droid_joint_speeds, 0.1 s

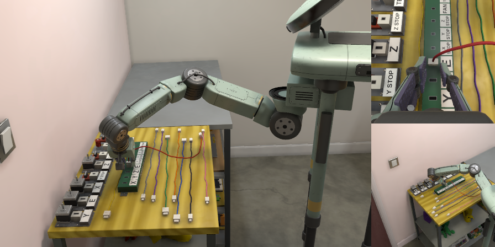R joints 0 113 -109 75 96 -106 140, 766 220 54, 17 -54 -83, -95 -30 0, 26. Torso joints 612. Base. Camera 150 1279 754, 31 -85 -42, -95 -32 -5

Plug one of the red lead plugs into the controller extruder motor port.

[0.00, 0.00, 0.00, -0.01, 0.00, 0.00, 0.00, 0.72, -0.001, 0.000, 0.000, 0.00]
